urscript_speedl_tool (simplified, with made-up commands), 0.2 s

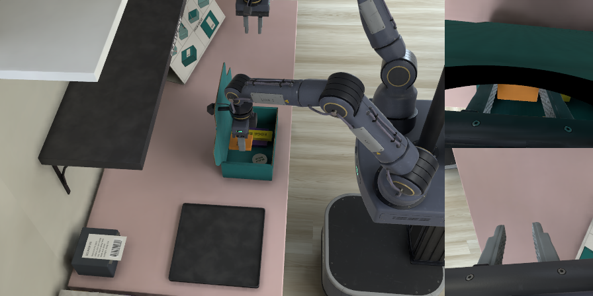R 18 1196 1461, -1 100 -1, -99 -1 13, 34. L -31 1290 1044, 0 100 -1, 14 1 99, 54. Base. Camera 1412, -6 78 62, 100 7 0

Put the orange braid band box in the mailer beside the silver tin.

right: speedl(in_tool([0.000, 0.000, 0.000, 0.00, 0.00, 0.00]), a=5)
right: rq_move(176)
left: speedl(in_tool([0.012, 0.014, 0.000, 0.00, 0.00, 0.00]), a=5)
left: rq_move(135)
set_base([0.000, 0.000, 0.00])
